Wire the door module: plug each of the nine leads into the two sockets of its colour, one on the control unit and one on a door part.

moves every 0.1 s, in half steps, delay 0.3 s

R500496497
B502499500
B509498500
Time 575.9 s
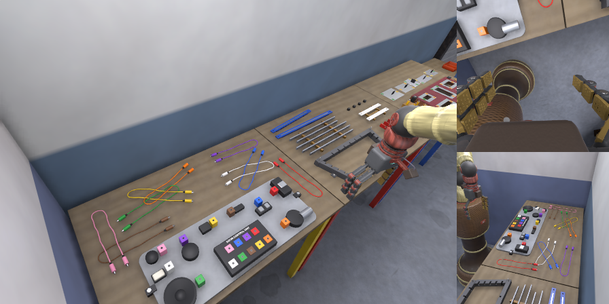C545 R623663378500600500592500539132e610542287

R499498498 B517496500
B525493500
B531491500
B535490500
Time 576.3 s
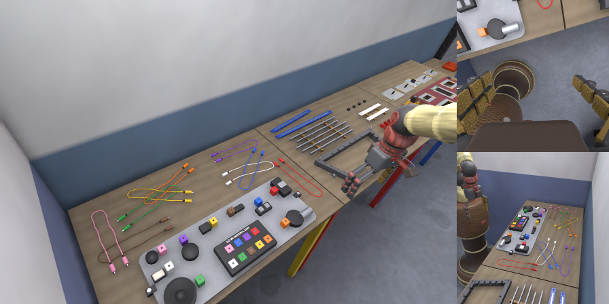C545 R623662380500600500592500539132e610542289

B538490500
B539490500
B537490500
B533491500
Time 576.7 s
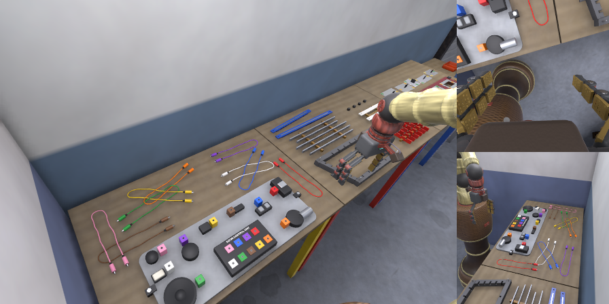C545 R621663395500600499592500539132e608542302

B528492500
B521494499
B512497499
hold
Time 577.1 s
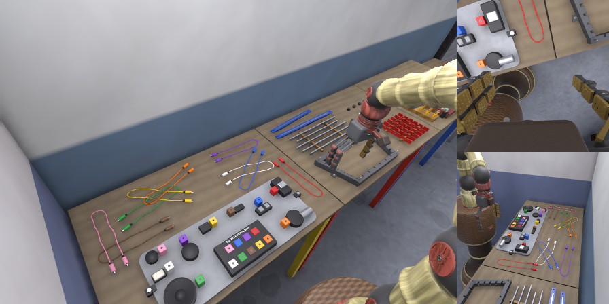C545 R619663411500600499592501539132e606542318

hold
hold
hold
hold
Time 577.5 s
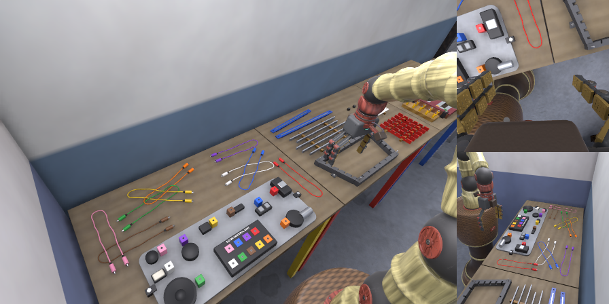C545 R618663415500600499592500539132e605542323

hold
hold
hold
R483500485500500500460
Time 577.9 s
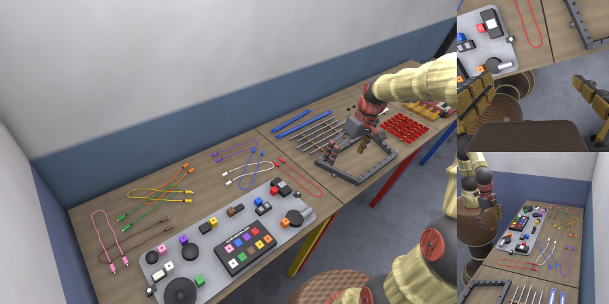C545 R618663415500600499592500539132e605542324

R466504473500500500460
R443510456500500500460
R424514442
R415514434500500500460
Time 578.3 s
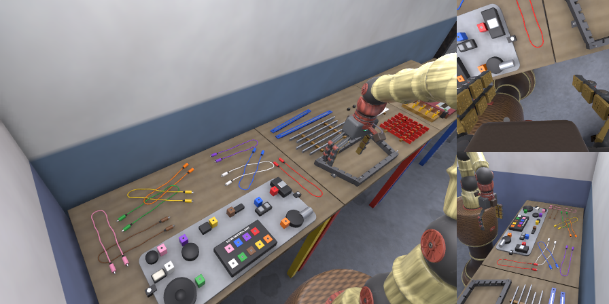C545 R616663413500600499592501539132e605542323

R415516434501500502460
R415516434500500503460
R414516435498500501460
R414518435498500501460
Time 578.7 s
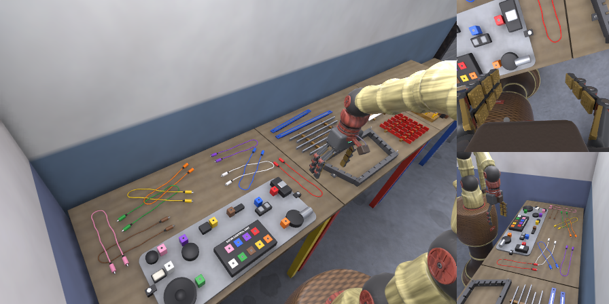C545 R600667401501600500592499539109e600540315

R415518434500500503460
R417516436500498503460
R421514438500498503461
R439512451
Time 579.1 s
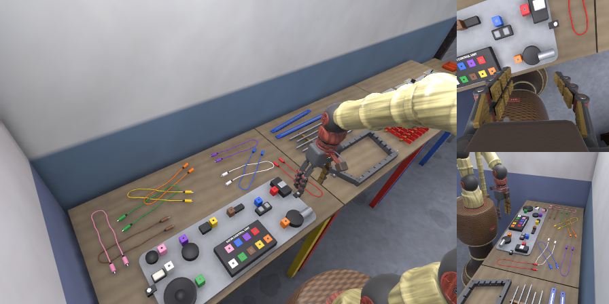C545 R582671387501600500592499539072e596538306

R460508468
R482502484
R496498495
hold
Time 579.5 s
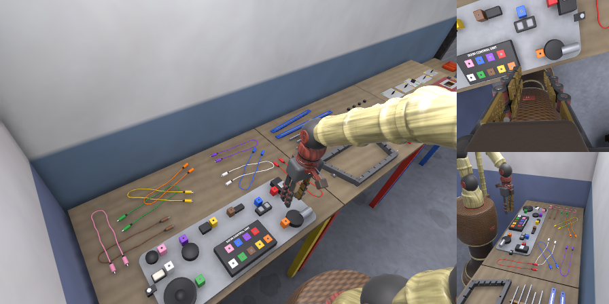C545 R567674375501600500592499539036e595538300

hold
hold
hold
R503496498
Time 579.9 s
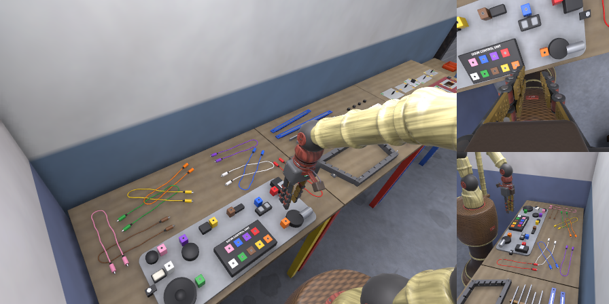C545 R565675374500600500592500539028e594538299

R503494498
hold
hold
hold
R493498521498508501500
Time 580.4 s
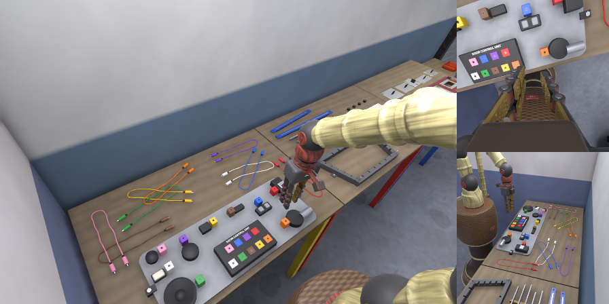C545 R565674374500600500592500539028e595538299

R480496543498518501500
R465498576498530501500
R452498598498540501500
R448498609498544501500
R447496610501546502500
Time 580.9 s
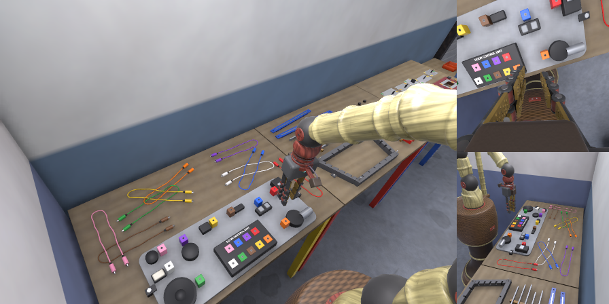C545 R563674379499600499594501533028e593539304

R448494609501546502500
R448494609500546503500
R448496612500546503500
R446498613501546502500
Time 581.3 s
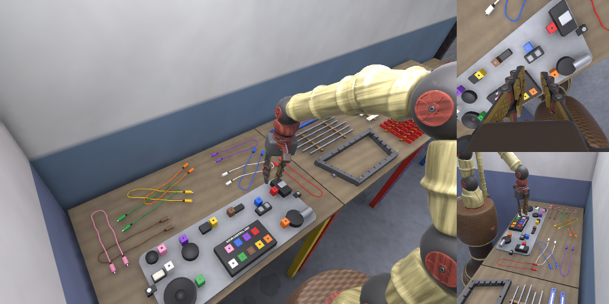C545 R551675402499600498600501502028e585544323

R445498612501546502500
R445500612500546503500
R447506610500546503500
R448516609501546502500
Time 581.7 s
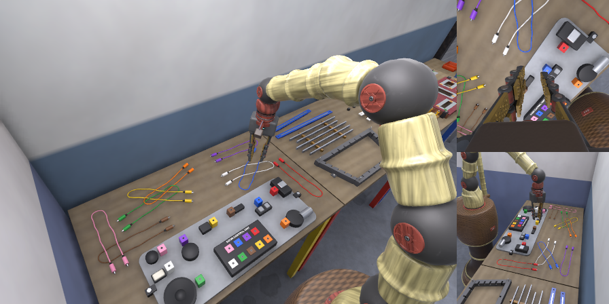C545 R539674426498600497595501468028e576554343

R450526605501544502500
R452536601500540503500
R458554589500536503500
R465570576501532502500
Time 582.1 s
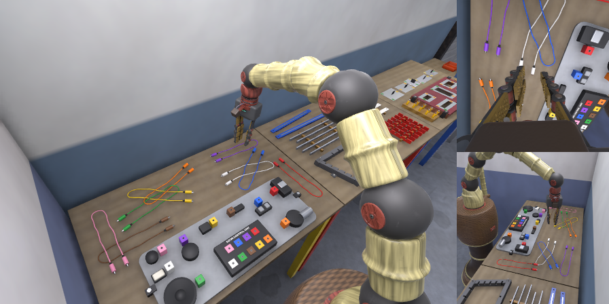C545 R526677450496600496578500438028e568569362

R477566551501522502500
R490550526501512502500
R499524508
hold
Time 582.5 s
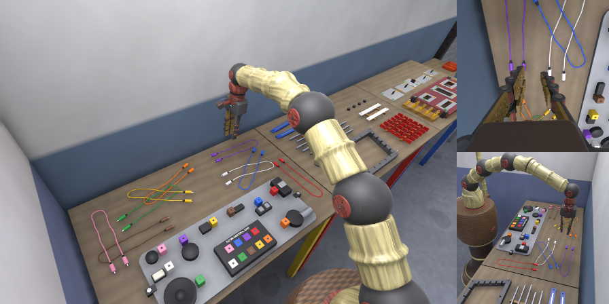C545 R516689470495600495558499419028e561593378

hold
R503498498
hold
hold
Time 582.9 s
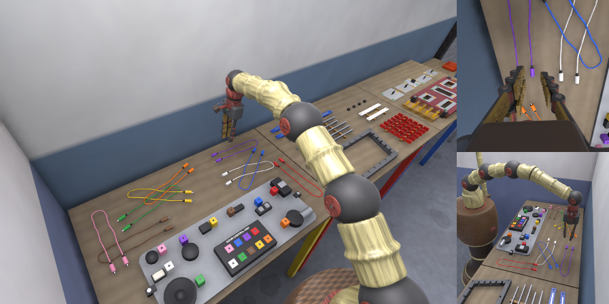C545 R515696474495600496554499416028e559601382

R503500498
R502512496e496534508
R502528496e496548508
R503540498e496558508
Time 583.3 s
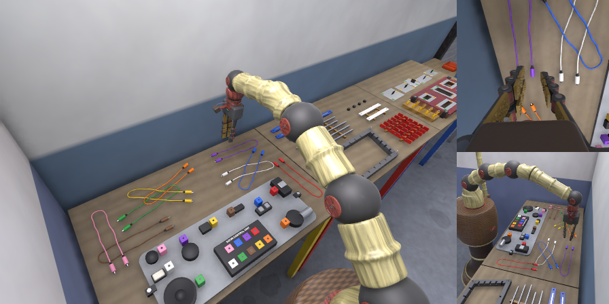C545 R514696474494600496554500416028e559601382

R504534499e497556510
R504526499e496552508
R503522498e497550505
R502524496e496552508
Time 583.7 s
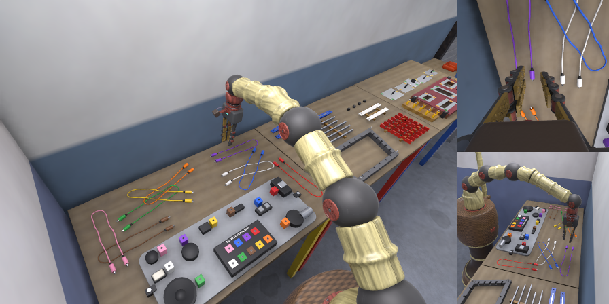C545 R514703474494600496554500416028e559606382

R502524496e496552508
R503524498e496552508
R504522499e496552508
Re498546507
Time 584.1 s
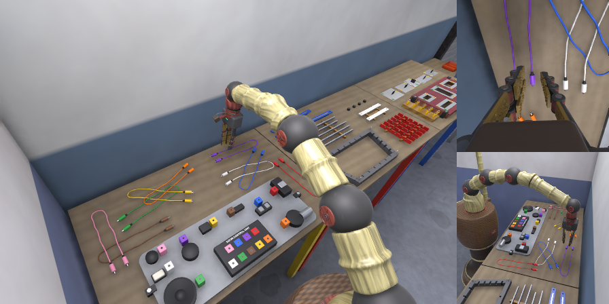C545 R514710474494600496554500416028e559614382

hold
R502494496
hold
hold
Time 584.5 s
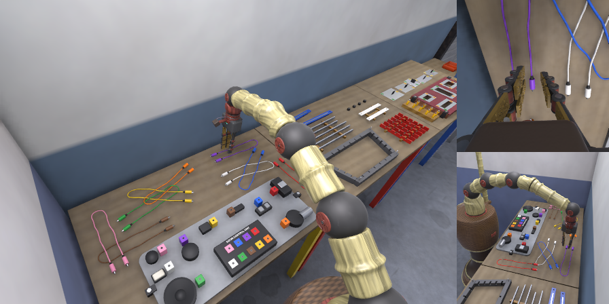C545 R515714474494600496554500416028e559618382

R495510494
R484522490500500503500
R472538481498500504500
R467544480498500504500
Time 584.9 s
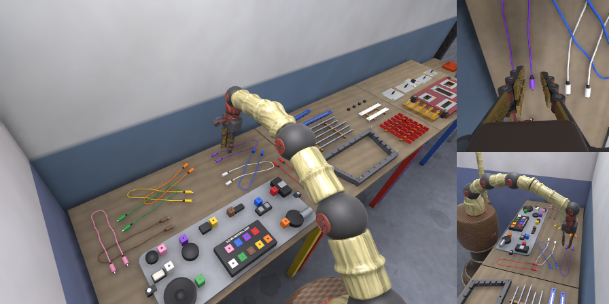C545 R514714474494600496554500416028e559618382

R475544484
R487534490500500503500
R498524494
R502514496
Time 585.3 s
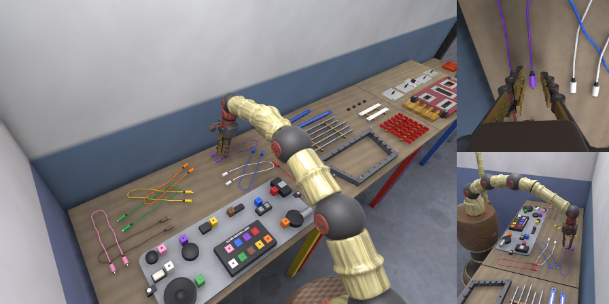C545 R509722471493600495554499416028e557622382

R503506498
hold
hold
R503500498500500500484
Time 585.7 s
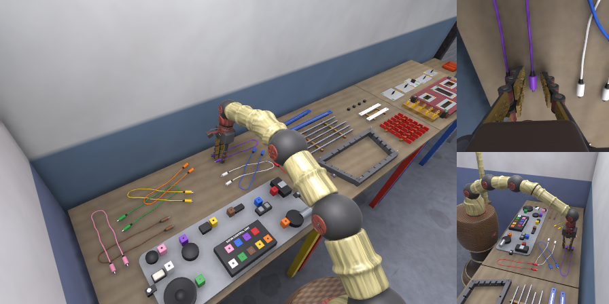C545 R507728470492599494554500416028e556625382

hold
R503500498
hold
hold
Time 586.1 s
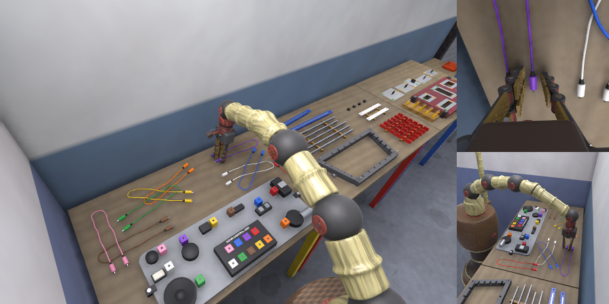C545 R507728470492600495554500416028e555625382

hold
hold
hold
R503482498
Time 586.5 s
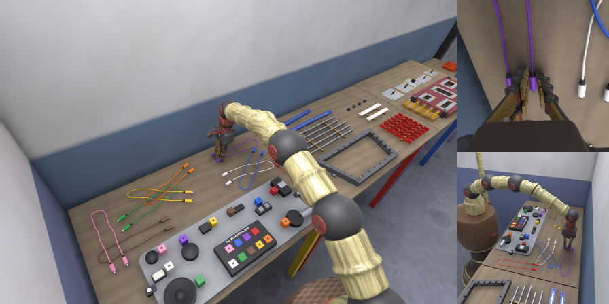C545 R507728470492600495554500416014e555625382

R502462496500498500500
R499424493501496502500
R498396484501494502500
R493378475504490502500
R489380463504484502500
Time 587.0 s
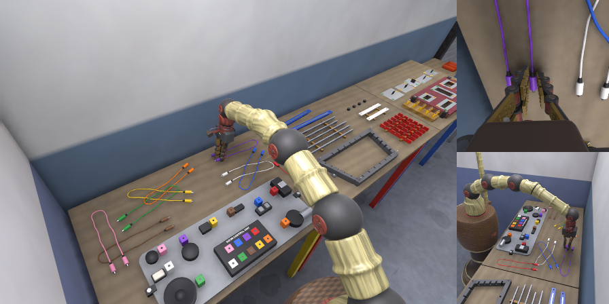C545 R507725470492600495554500416013e556623382

R482386451506474501500
R475394439507468502500
R468406423510460503500
R465420410511454501500
